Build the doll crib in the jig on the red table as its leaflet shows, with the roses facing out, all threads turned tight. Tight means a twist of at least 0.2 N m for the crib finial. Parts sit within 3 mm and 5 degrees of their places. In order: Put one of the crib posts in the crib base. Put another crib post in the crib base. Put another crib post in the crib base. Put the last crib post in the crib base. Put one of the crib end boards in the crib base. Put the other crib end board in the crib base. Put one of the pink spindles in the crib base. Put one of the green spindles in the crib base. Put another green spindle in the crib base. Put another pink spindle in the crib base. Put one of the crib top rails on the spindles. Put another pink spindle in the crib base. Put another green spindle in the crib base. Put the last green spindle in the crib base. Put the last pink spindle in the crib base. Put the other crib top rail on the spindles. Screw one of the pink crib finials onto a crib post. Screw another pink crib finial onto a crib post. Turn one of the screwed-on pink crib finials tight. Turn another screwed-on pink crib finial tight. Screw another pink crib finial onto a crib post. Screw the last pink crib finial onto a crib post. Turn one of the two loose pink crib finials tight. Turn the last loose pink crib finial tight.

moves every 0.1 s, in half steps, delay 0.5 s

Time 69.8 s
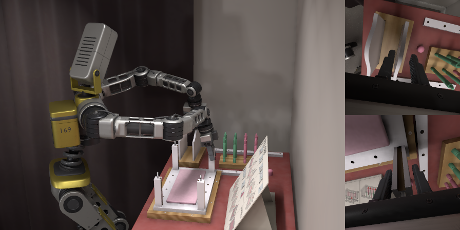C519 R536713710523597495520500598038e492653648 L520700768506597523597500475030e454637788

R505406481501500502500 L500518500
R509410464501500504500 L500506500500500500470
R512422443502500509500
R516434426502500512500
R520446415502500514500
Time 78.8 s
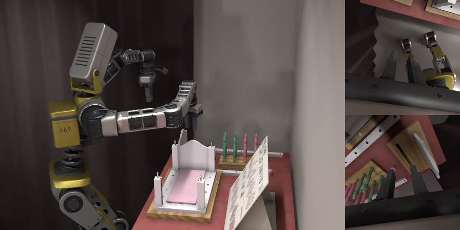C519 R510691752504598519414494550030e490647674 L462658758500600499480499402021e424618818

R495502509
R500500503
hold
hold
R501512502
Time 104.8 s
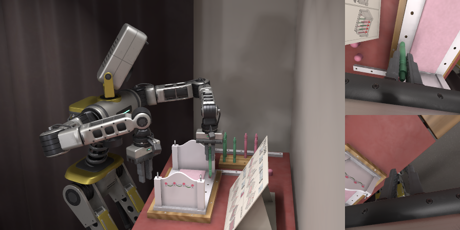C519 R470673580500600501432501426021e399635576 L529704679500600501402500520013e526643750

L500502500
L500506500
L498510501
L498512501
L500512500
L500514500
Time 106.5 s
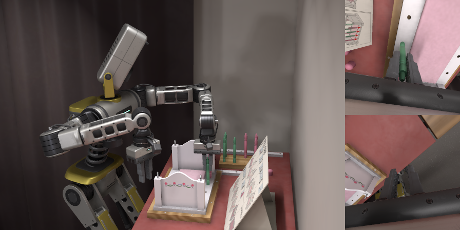C519 R470673581500600501432501426021e399635576 L528713678500600500402500520013e526648749

L501446502499500498506
L501416502e496456508
L510408518500502500500
L526418546501506502500
L543444573501508502500
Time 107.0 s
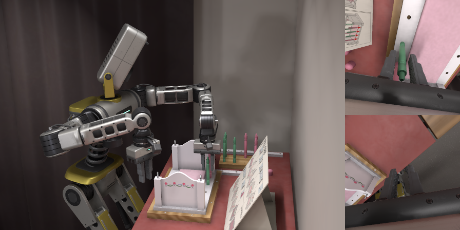C519 R470673580500600501432501426021e399635576 L528711678500600501402500520026e526647749

L553470588500510500500
L557490596500512500500e484502581
L557502599500512500500e480506579
L557508599500512500500e478512573
L558514597501510502500e477514563
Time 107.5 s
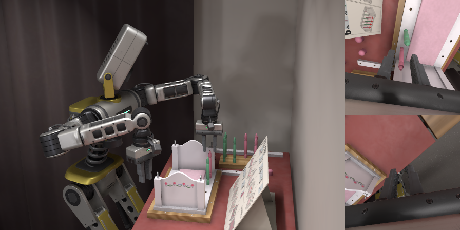C519 R470673580500600501432501426021e399635576 L533690687500600500403500523032e524638758

L557518596501510502500
L557520596502512499500
L556522594502512499500
L553524591500510500500
L546522576500510500500
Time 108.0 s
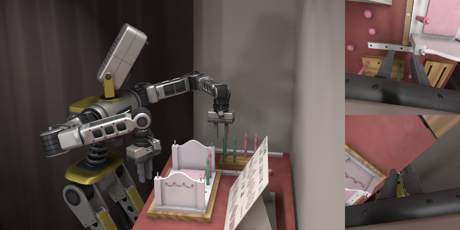C519 R470673581500600501432501426021e399635576 L548691713500600499406500533032e519641779

L533516555
L519508531502504499500
hold
hold
hold
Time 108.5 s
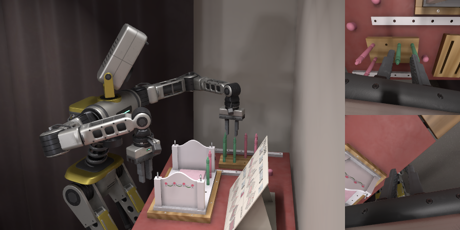C519 R470673581500600501432501426021e399635576 L562697737499600499410500543032e513645790

hold
L500518497
L502538496e500506500
L500564497e500512500
L502578499e502520499
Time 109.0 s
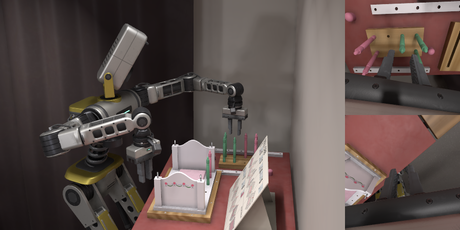C519 R470673580500600501432501426021e399635576 L564698741500600500410500544032e512646791

L500572500e503522497
L500550500e502512499
L500526500
hold
hold
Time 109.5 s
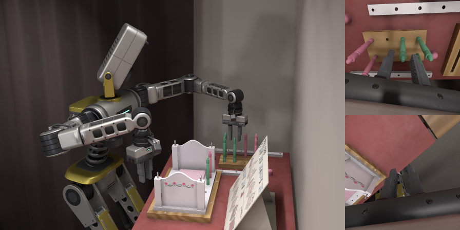C519 R470673580500600501432501426021e399635576 L564710741500600500410500544032e513648791

L500498500500500500468
hold
hold
hold
L500498500
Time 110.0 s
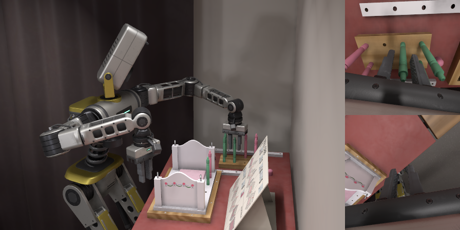C519 R470673580500600501432501426021e399635576 L564717741500600500410500544032e513650790

L500484500
L499466496
L498448470
L497438440
L491442414500500500500
L486454402
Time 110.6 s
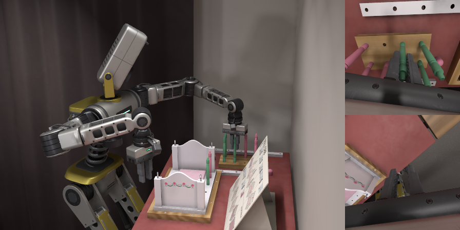C519 R470673581500600501432501426021e399635576 L564715741500600500410500544013e513650790

L481464396e529478434
L475472396e526480431
L468476396e522486432
L461480397e517484431
L455482399
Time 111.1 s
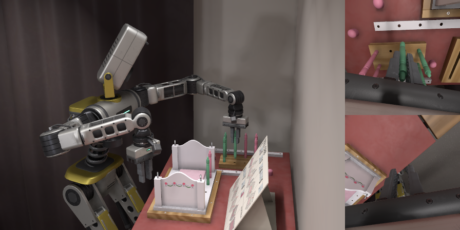C519 R470673580500600501432501426021e399635576 L563701724500600500410500544013e519646781

L449486402
L442490405
L435496411
L431502414e500494435
L426512418e497496434
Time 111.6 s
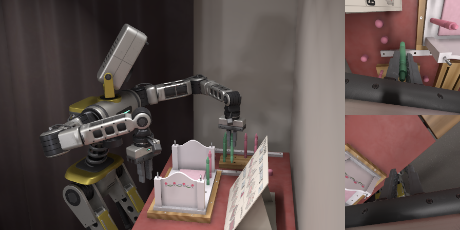C519 R470673580500600501432501426021e399635576 L554695696500600500410500544013e524641762

L424524425e495504439
L426538434
L447548456
L472554476
L491544492497500500500
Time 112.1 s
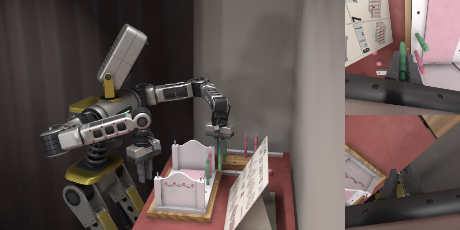C519 R470673580500600501432501426021e399635576 L536695672500600500410500544013e525640743

L497530497
L500514500
hold
hold
hold
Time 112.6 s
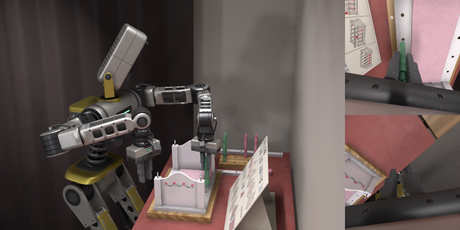C519 R470673580500600501432501426021e399635576 L525707662500600500410500544013e524645734

L498502501
hold
L498506501
L500510500
L500514500
L500516500
L500516500
